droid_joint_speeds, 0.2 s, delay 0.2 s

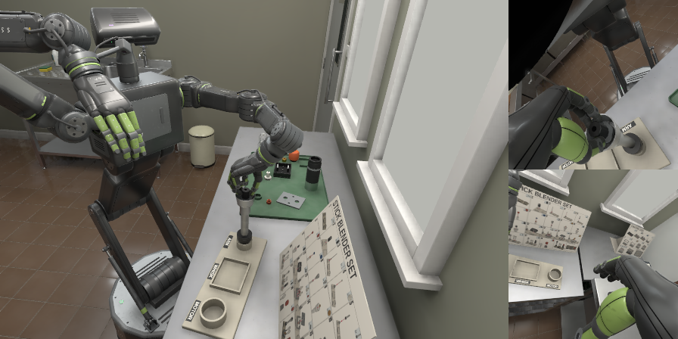R joints 3 137 29 116 120 -62 44, 392 -245 443, 0 0 -100, 100 0 0, 96, tips 15 -12 123, 21 106 124, 4 106 125, -13 107 122, -28 104 102. L joints 93 5 -87 43 124 -111 -111, 498 31 228, 0 -1 -100, 92 39 0, 18, tips 14 -30 124, 24 -64 126, 6 -62 124, -10 -43 56, -22 -41 51. Torso joints 443. Base. Camera 953 -516 721, -53 68 -51, 78 63 3

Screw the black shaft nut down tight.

[0.00, 0.00, 0.00, 0.00, 0.00, 0.00, 0.00, 0.00, 0.000, 0.000, 0.000, 0.000, 0.000, 0.000, 0.000, 0.000, 0.000, 0.000, 0.000, 0.000, 0.000, 0.000, 0.000, 0.00, 0.00, 0.00, 0.01, 0.00, 0.00, 0.01, 0.69, 0.000, 0.000, 0.000, 0.000, 0.000, 0.000, 0.000, -0.006, 0.003, 0.001, 0.005, 0.025, -0.003, 0.007, 0.022, 0.000, 0.000, 0.000, 0.00]
